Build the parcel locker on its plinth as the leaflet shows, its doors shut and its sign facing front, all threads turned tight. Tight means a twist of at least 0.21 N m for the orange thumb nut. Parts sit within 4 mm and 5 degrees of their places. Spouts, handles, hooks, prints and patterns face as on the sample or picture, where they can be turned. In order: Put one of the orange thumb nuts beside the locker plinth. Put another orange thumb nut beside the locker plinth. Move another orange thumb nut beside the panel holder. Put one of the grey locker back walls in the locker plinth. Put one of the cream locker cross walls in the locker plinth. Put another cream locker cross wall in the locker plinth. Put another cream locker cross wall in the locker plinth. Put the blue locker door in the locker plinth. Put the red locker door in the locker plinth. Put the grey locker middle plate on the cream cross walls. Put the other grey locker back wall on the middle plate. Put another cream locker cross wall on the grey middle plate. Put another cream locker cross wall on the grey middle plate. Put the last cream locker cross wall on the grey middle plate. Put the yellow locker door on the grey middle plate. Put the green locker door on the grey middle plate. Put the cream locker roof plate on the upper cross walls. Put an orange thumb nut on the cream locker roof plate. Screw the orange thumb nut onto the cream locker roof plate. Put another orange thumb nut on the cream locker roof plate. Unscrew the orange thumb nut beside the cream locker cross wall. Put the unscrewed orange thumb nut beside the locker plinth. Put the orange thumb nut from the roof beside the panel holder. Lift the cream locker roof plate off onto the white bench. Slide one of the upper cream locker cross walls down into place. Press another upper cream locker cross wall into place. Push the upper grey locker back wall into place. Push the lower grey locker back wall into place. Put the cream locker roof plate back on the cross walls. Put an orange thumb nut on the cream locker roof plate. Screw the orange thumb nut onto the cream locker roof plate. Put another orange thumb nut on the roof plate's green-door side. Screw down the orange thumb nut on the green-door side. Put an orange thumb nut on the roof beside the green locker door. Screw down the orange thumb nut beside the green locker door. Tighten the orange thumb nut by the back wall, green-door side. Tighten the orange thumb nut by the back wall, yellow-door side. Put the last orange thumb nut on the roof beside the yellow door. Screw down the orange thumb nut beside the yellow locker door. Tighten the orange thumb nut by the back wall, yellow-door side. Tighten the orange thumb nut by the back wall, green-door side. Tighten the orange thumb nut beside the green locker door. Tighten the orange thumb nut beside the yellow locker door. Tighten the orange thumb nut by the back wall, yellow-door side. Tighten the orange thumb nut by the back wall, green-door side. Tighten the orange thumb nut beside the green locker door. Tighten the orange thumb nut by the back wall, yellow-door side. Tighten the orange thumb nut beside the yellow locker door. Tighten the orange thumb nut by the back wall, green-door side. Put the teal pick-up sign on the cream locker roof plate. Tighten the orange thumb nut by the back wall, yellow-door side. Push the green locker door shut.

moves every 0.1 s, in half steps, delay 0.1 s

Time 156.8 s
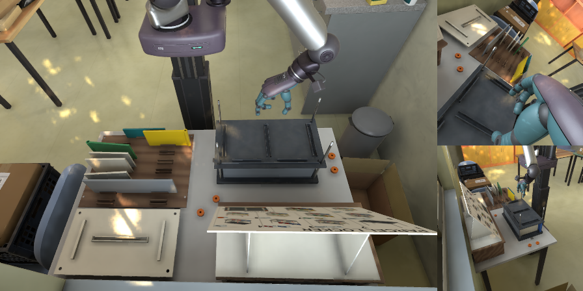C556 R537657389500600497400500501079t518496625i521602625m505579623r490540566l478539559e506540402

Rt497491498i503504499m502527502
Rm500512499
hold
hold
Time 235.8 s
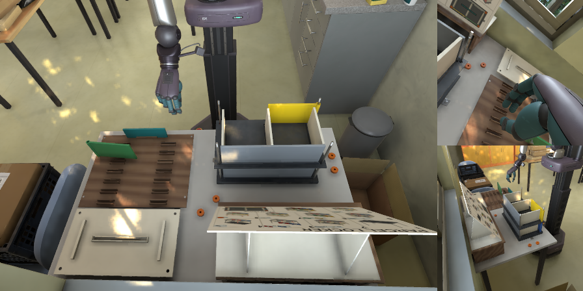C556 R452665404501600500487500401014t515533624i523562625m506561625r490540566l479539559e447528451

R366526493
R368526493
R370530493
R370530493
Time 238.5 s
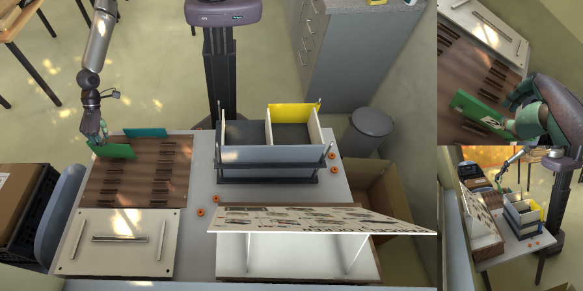C556 R378699399500600500487500401014t515533624i523562625m506561625r490540566l479539559e405598494

R504508502
R504520502
R504528500
R502528500
R502524500
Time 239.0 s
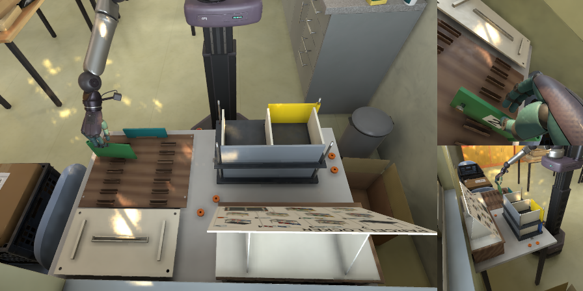C556 R378703399500600500487500401014t515533624i523562625m506561625r490540566l479539559e406602494

R502522502
hold
hold
hold
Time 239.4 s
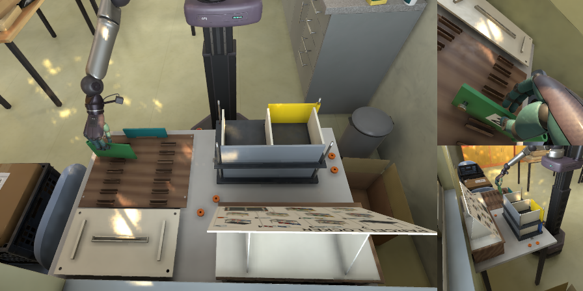C556 R378706399500600500487500401014t515533624i523562625m506561625r490540566l479539559e406604493

hold
Rt500504500i500495500m500495500
hold
Rt500504500i500495500m500495500
Rt500504500i500495500m500495500
Rt500499500i500495500m500499500
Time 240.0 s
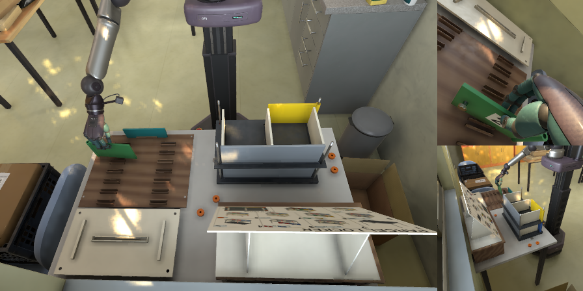C556 R378706399500600500487500401006t515536624i523557626m506556626r490540566l479539559e406604493

Rt500501500i500499500
R502500502t501507498i500498499m500497499
Rt501513496i499497498m500495498r500500497l500500497
Rt502515495i499494497m499493497
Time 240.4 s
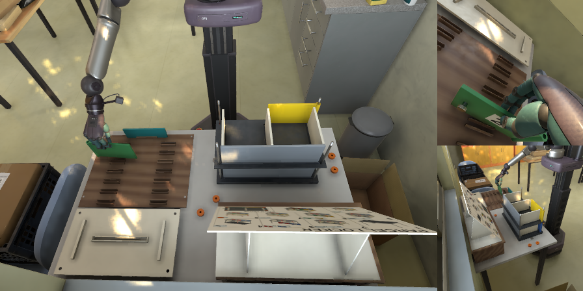C556 R378706399500600500487500401005t515535625i524555626m506556626r490540566l479539559e406604493

Rt501513496r500500497
R502484500t501513496i499493498r500500497l501500498
R502456500m500493497l501501498
R502420500r500500497l501501498
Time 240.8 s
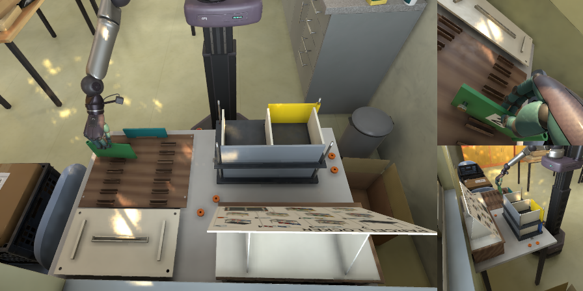C556 R378706399500600500487500401003t515537624i524555625m506555626r490540561l479540556e406602493

R508388502r500500497l500500498e490406518
R520368504
R538362507r500501497l500500498
R558368507
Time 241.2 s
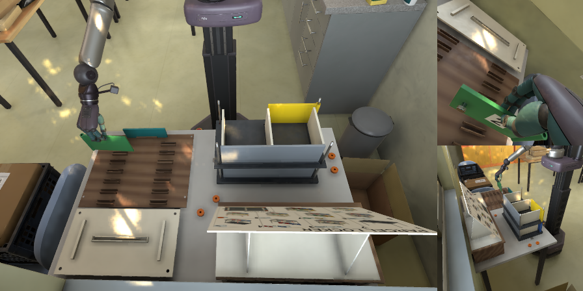C556 R379687399500600500486500401003t515537624i524555626m507555626r490540559l479540553e405584496

R578378509
R594390512500500500500t502514495r499501499l500501499e532356499
R608400512500498502500
R618412512500496504500
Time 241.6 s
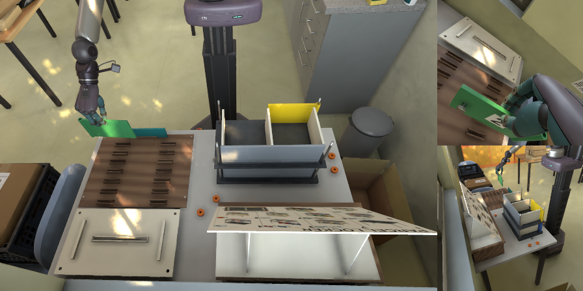C556 R390669400499600500486500401003t515537624i524555626m507555626r490541557l479541552e407565496

R626422514m499493496r500502499l500501499
R632432515502496504500
R634438515502496504500
R636444515
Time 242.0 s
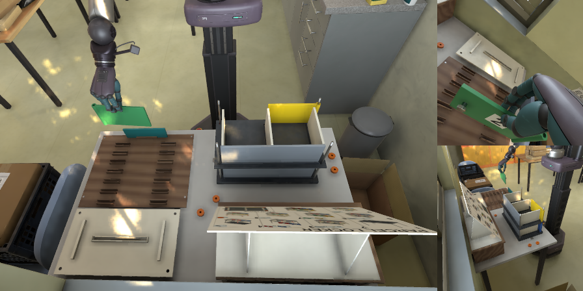C556 R413655402497600500489500401003t515537624i524555626m506555625r490543556l478542551e426532484

R638448515500498504500
R640452517500498504500
R640456517500496504500
R640460517500496504500
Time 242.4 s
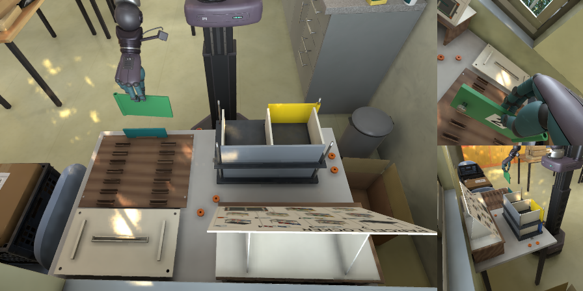C556 R436646404494600500490500400003t515537624i524555626m506555625r490543556l478542551e451515471

R640464517502496504500
R640466517
R640468517502498504500
R640472517500496504500
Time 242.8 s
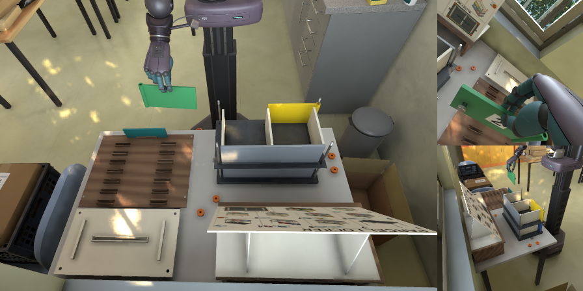C556 R459640407492600501492500400003t515537624i524555626m506555625r490543556l478542551e474507468

R640474517500496504500e610476522
R638476517500496504500e591482530
R634480517e577486533
R632484517502496502500e569492531
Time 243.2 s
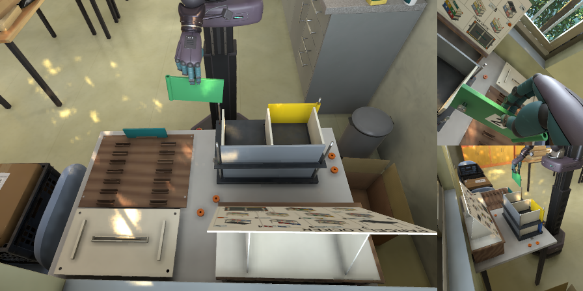C556 R482636409489599500494499400003t515537624i524555626m506555625r490543556l478542551e491503472

R632488517502496502500e568496525
R632496517502496504500e564502513
R628508516e562508495
R614524516
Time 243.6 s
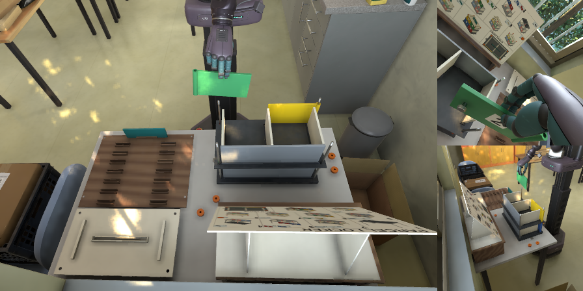C556 R504634411487599500496500400003t515537624i524555626m506555625r490543556l478542551e502503475

R584538512
R552542509500500500500
R524528504
hold
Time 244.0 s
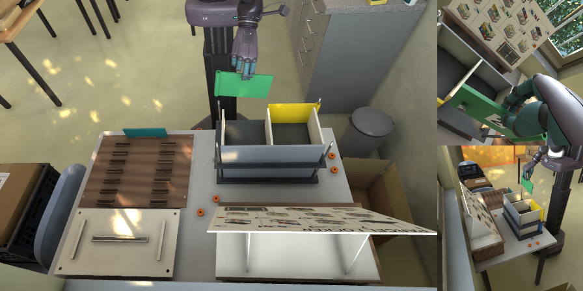C556 R518640413486599501496500400003t515537624i524555626m506555625r490543556l478542551e509507468

hold
hold
hold
R498500502
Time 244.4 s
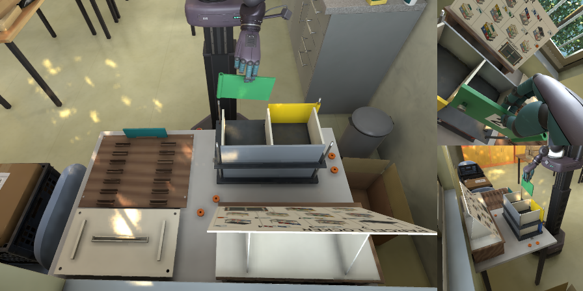C556 R519641413486599501497500400003t515537624i524555626m506555625r490543556l478542551e510507468

R498502502498500500500
R498508502496502502500t502513496i498493497
R496514502494502502500
R498516502
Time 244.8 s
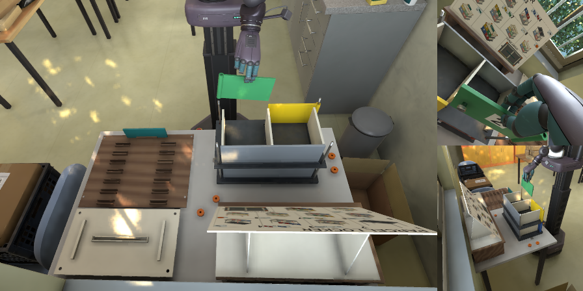C556 R519642413486599499496499400003t515537624i524555625m506555625r490543556l478542551e511508466

R498516502
R498514502
R496512504
R496510502
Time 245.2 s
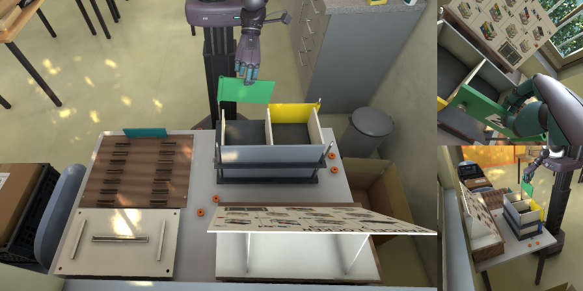C556 R519645413485599498496497400003t515537624i524555625m506555625r490543556l478542551e512510462

R496508502
R494506502
R494502502498500498500
R490500504498500494500
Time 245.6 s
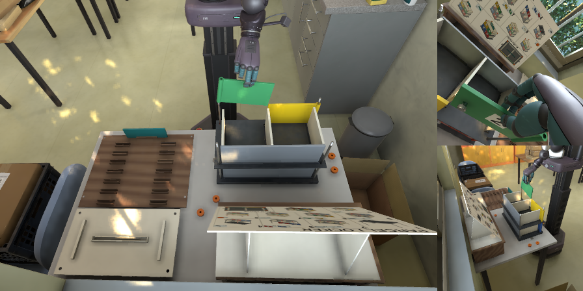C556 R519647413485599498496497400003t515537624i524555625m506555625r490543556l478542551e513511460

R488498504498502490500
R484494504500500486500
R484492502500500486500
R488494502500500490500
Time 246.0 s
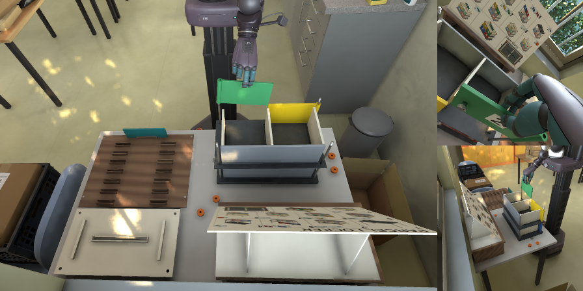C556 R517646413491600497495497400003t515537624i524555625m506555625r490543556l478542551e508510460

hold
hold
hold
hold
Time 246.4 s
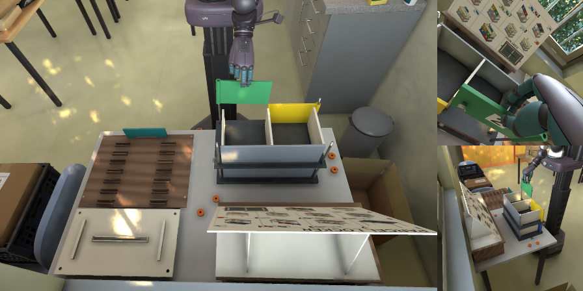C556 R516646413494600498495497400003t515537624i524555625m506555625r490543556l478542551e507510460

hold
hold
R496498504
R494500504
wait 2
Rt502514495m500494497
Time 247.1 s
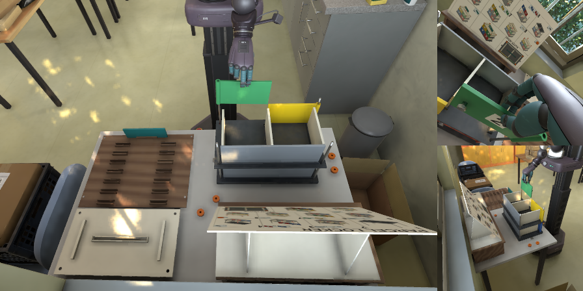C556 R516646413494600498495497400003t515537624i524555625m506555625r490543556l478542551e507510459

hold
hold
R496498502500500496500
R494500502502500492500
